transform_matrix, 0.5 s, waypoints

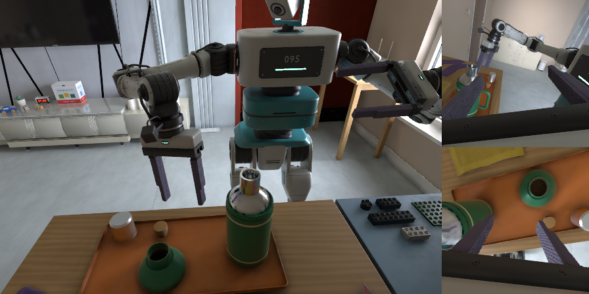R 513 -331 196, 15 9 -98, -32 -94 -13, 85. L 378 85 397, -6 -99 -9, -90 1 43, 128. Base. Camera 958 -239 608, -85 0 -53, 2 100 -3
right matrix: 0.935 -0.322 0.151 0.513 -0.337 -0.937 0.088 -0.331 0.113 -0.133 -0.985 0.196; gripper: 0.085
left matrix: 0.426 -0.903 -0.055 0.378 -0.104 0.012 -0.995 0.085 0.899 0.429 -0.089 0.397; gripper: 0.128
base: 0.000 0.000 0.000

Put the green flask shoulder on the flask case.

right matrix: 0.695 -0.719 -0.001 0.578 -0.719 -0.695 0.002 -0.396 -0.002 -0.001 -1.000 0.123
left matrix: 0.426 -0.903 -0.056 0.378 -0.103 0.013 -0.995 0.085 0.899 0.430 -0.088 0.397
